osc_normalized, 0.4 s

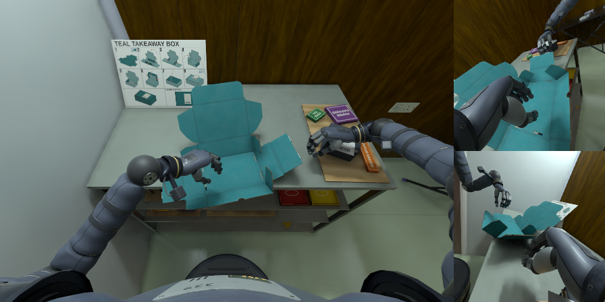R 521 -320 881, -22 54 -81, 37 82 44, 6, tips 15 34 125, 21 55 126, 4 55 125, -12 55 122, -28 57 109. L 407 45 914, 4 -34 -94, -69 67 -27, 28, tips 15 -26 124, 21 -68 125, 4 -68 125, -12 -69 122, -28 -71 109. Base. Head 0 54. Camera 124 0 1438, 59 0 -81, 0 -100 0

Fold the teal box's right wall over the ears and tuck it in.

[0.000, 0.000, 0.000, 0.000, 0.000, 0.000, 1.00, 0.001, 0.032, -0.006, 0.000, -0.025, -0.003, 0.000, -0.020, 0.000, 0.000, -0.010, 0.000, 0.000, -0.010, 0.000, -0.217, 0.002, -0.056, -0.247, -0.161, 0.370, 0.43, 0.000, 0.000, 0.000, 0.000, 0.000, 0.000, 0.000, 0.000, 0.000, 0.000, 0.000, 0.000, 0.000, 0.000, 0.000, 0.000, 0.000, 0.000, 0.000, 0.000]
